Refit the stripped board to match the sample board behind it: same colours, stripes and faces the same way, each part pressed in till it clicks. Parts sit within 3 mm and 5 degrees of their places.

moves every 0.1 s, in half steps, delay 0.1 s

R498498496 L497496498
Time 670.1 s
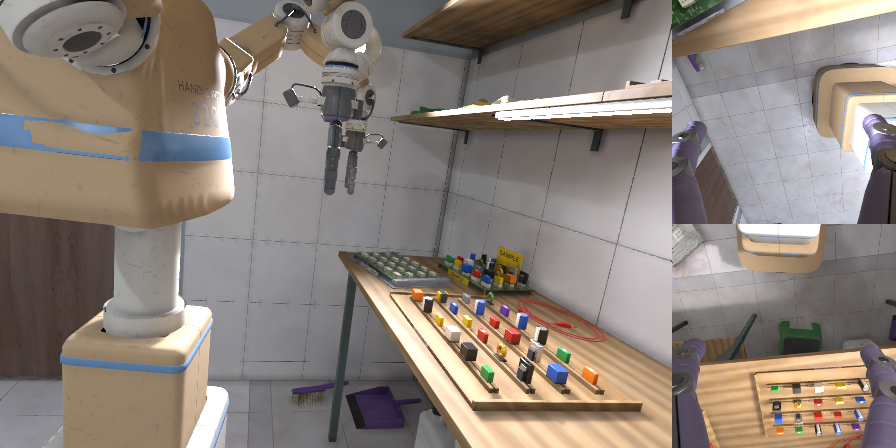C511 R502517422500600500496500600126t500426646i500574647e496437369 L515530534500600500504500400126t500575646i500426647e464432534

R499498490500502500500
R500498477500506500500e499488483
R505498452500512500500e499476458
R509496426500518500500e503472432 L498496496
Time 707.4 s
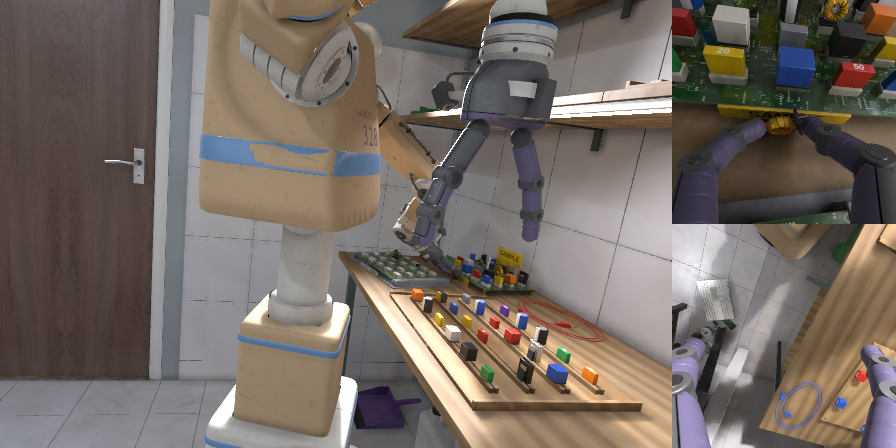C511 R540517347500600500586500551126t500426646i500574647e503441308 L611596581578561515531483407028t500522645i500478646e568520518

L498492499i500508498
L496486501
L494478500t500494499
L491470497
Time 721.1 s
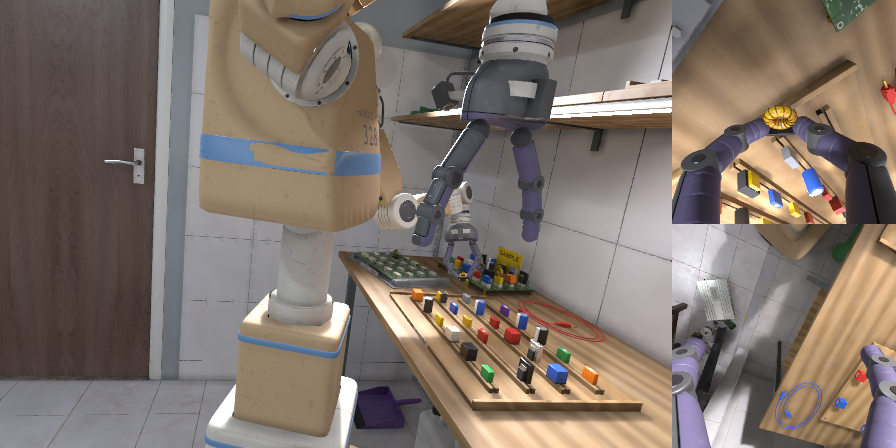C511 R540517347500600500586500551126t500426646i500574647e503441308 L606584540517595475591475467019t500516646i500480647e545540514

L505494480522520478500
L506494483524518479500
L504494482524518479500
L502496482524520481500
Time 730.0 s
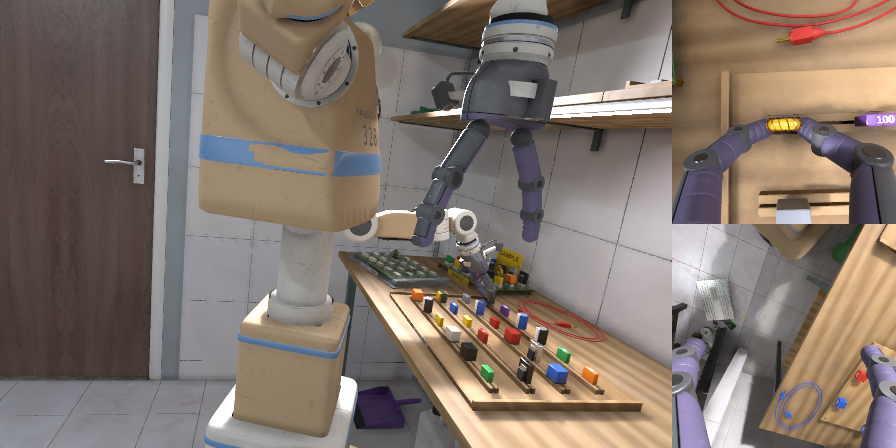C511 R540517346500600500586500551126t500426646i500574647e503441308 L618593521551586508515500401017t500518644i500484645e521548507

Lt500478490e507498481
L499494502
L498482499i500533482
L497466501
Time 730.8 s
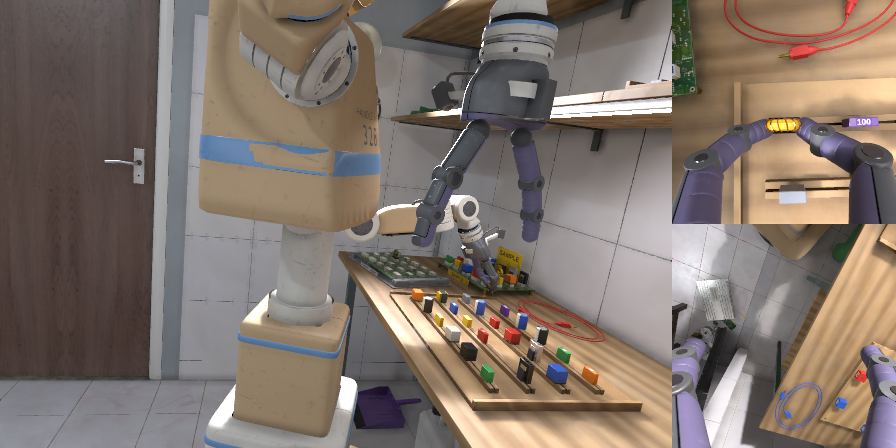C511 R540517346500600500586500551126t500426646i500574647e503441308 L618582522551586508515500401016t500517644i500484645e523548509

L448476558500492500500
L434486574500490500500
L427492581500490500500
L426494584500490500500
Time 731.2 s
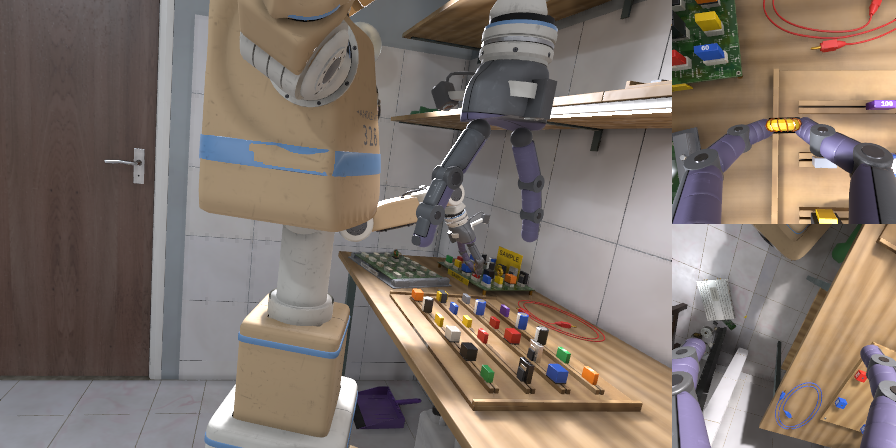C511 R540517347500600500586500551126t500426646i500574647e503441308 L608576533551586511520500402016t500517644i500484645e518549508

L426498584499488502500
L425500586501488503500e525492471
L425502586501488503500e528496493
L422504589502488501500e536496506
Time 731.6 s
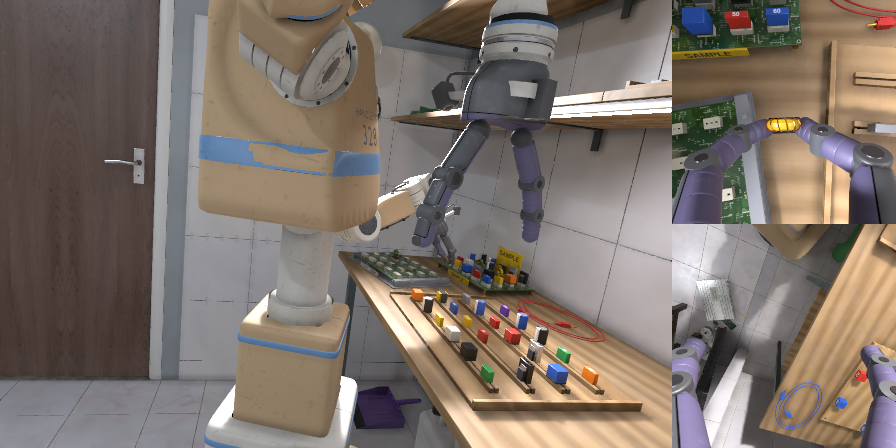C511 R540517346500600500586500551126t500426646i500574647e503441308 L593576550550586513527499404016t500517644i500484645e521547495

L423506587502488501500
L427508581501488503500
L437508571501490503500
L448506558501492503500
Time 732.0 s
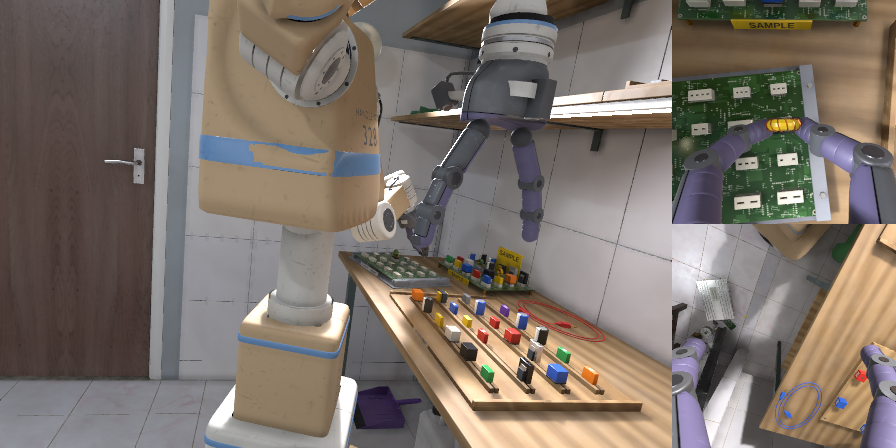C511 R540517347500600500586500551126t500426646i500574647e503441308 L577577567549585518535499406016t500517644i500484645e531545497

L465504541499494502500
L479502522
L488500511
hold
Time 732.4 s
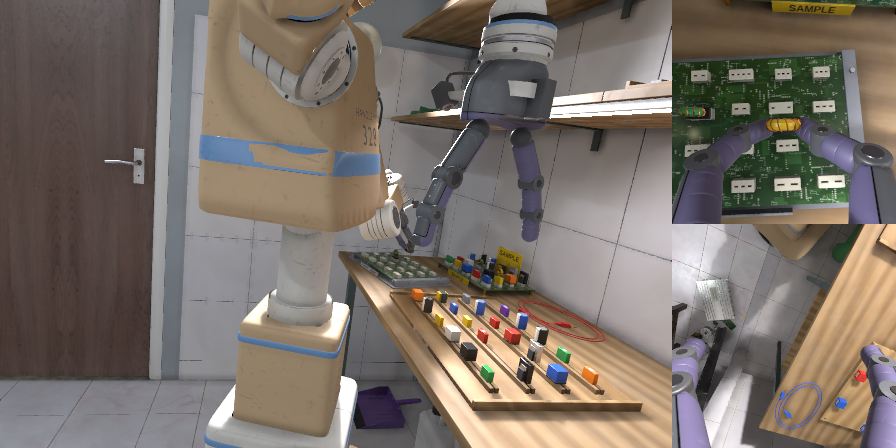C511 R540517347500600500586500551126t500426646i500574647e503441308 L569578576548586519538499408016t500517644i500484645e534545502

hold
hold
L507500505
L518504508
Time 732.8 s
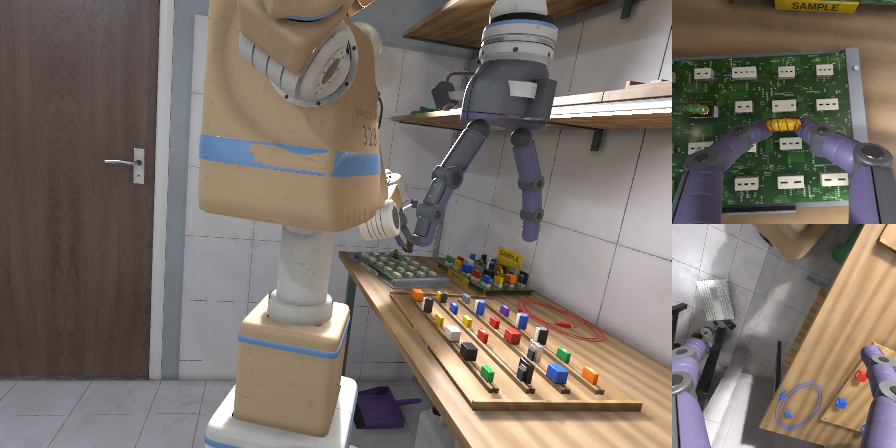C511 R540517347500600500586500551126t500426646i500574647e503441308 L569578576547586519539500408016t500517644i500484645e534545503

L528512512
L530520512
L521532512502498501500
L508540507
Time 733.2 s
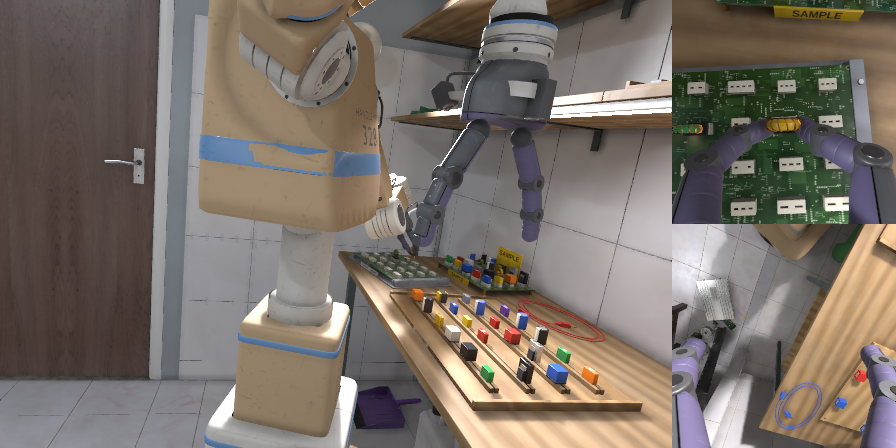C511 R540517347500600500586500551126t500426646i500574647e503441308 L575582579547586519539499408016t500517644i500484645e538544504

L500536500
L498522499
L498516499500500500500
L498514499
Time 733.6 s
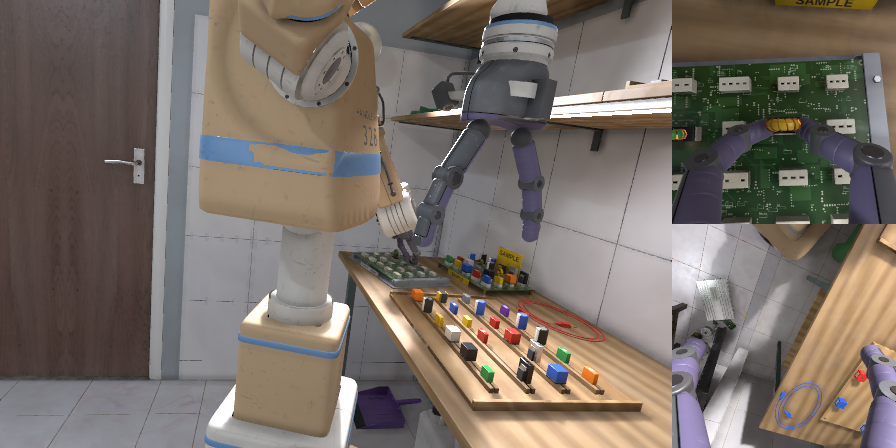C511 R540517347500600500586500551126t500426646i500574647e503441308 L575589579547586520539500408016t500517644i500484645e545540502

L497512501
L498514499
L500514500
L500514500
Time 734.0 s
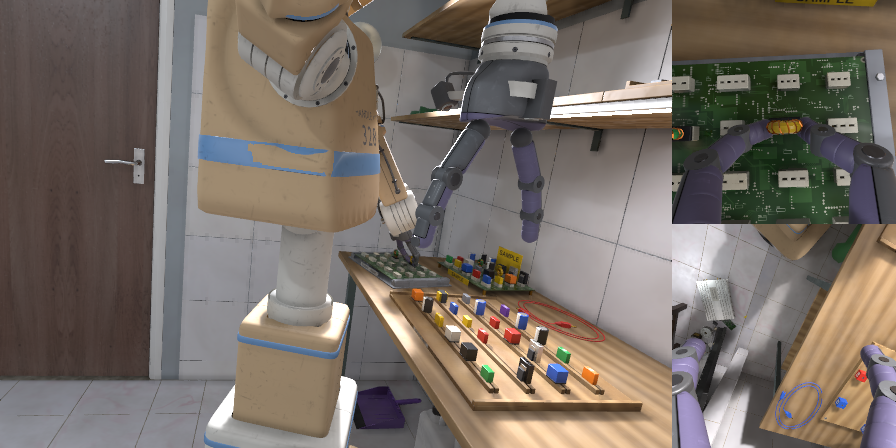C511 R540517346500600500586500551126t500426646i500574647e503441308 L575589579547585521539501408016t500517644i500485644e547539502

hold
hold
L499500502
L499484502
L499458502
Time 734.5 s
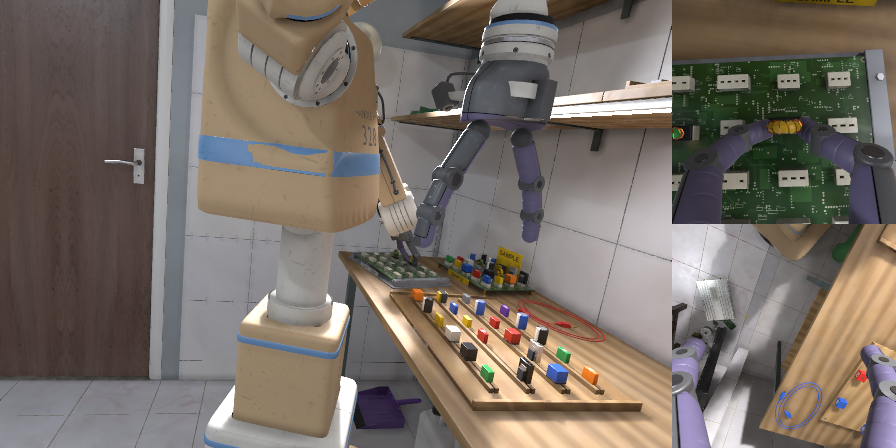C511 R540517347500600500586500551126t500426646i500574647e504441308 L575589579547586521540501408016t500517644i500485644e547539502

L494438498t500483493i500525489
L482444492i500526488
L470464488t500480491i500529485
L469482487t500478489i500532482
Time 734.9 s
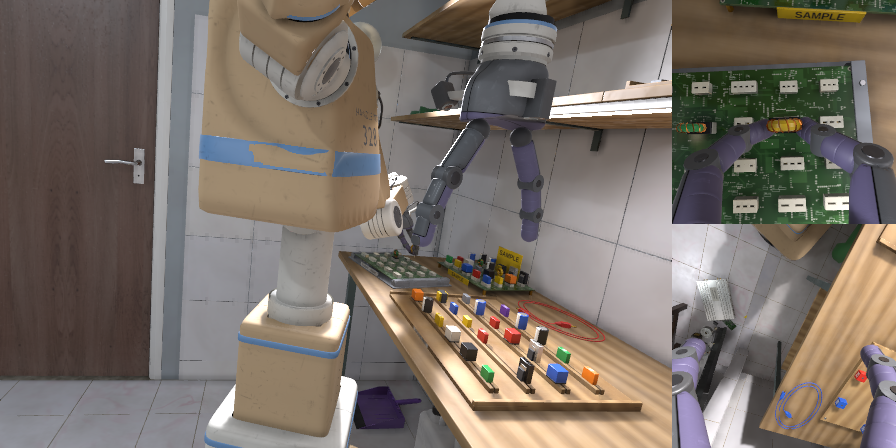C511 R540517347500600500586500551126t500426646i500574647e503441308 L573579578546586521540501408016t500517645i500484645e536545504

L474494489
L485498495t500477489
Lt500480491i500530485
Lt500486495i500521491
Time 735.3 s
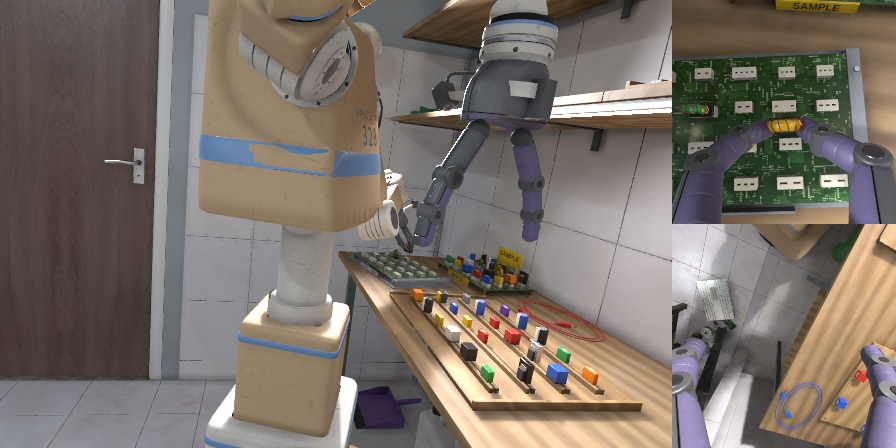C511 R540517347500600500586500551126t500426646i500574647e503441308 L569578576547586520539500408016t500517644i500484645e533545502

Lt500491497i500514495
L500498500
L507500505
L516504508
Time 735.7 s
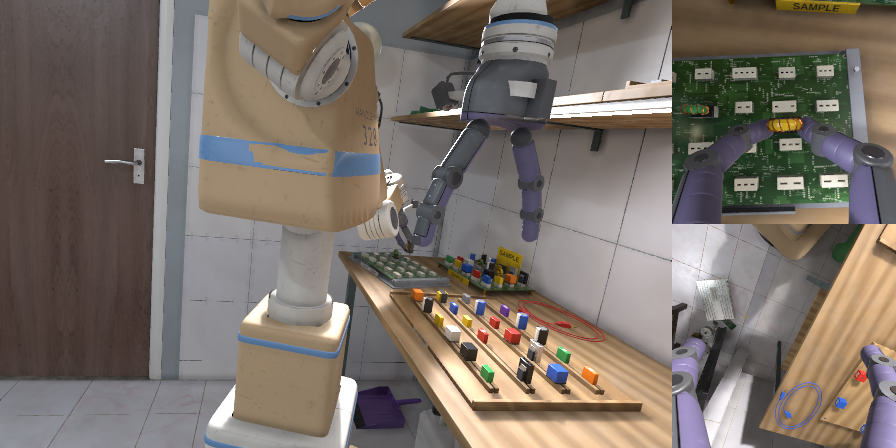C511 R540517347500600500586500551126t500426646i500574647e503441308 L569578576547586520539500408017t500518645i500484645e533545503

L525512513499500502500
L527520514499500504500
L519532511t500489496i500517494
L507540505499500502500t500486495i500520492
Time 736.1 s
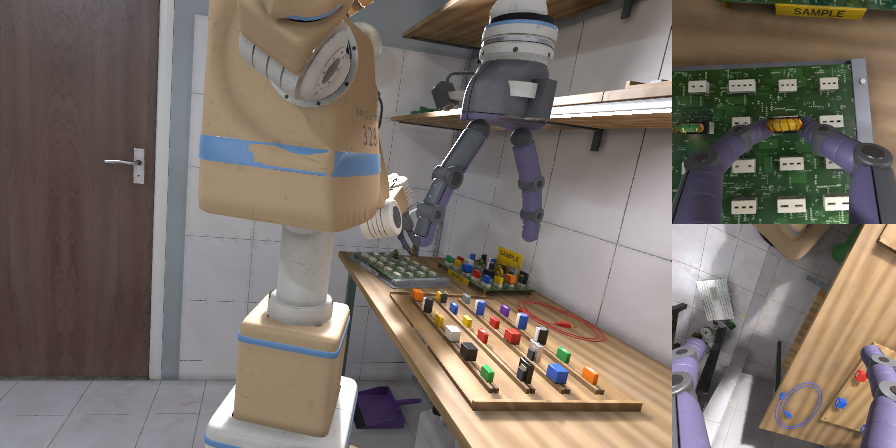C511 R540517347500600500586500551126t500426646i500574647e503441308 L575582579545587519539500408017t500518645i500484645e535545505

L500534500499500502500t500484493i500524489
L498522499499500502500t500481492i500527487
L498516499t500480491i500528485
L497514501i500529485
